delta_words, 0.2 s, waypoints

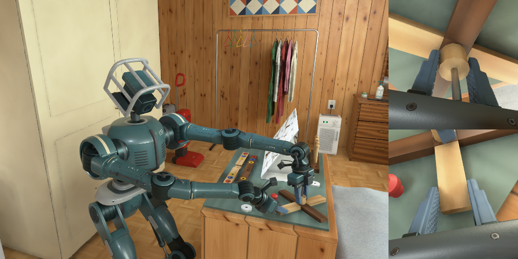R 340 673 1035, 76 57 33, 41 -1 -91, 35. L 436 654 1076, 13 99 -5, 82 -8 56, 34. Base. Camera 1544, 0 31 95, 100 1 0

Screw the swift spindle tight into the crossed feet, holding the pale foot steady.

R near 1 tipaway 0 close 35 L right 0 tipaway 1 cw 6 tipright 1 close 34 B500500500
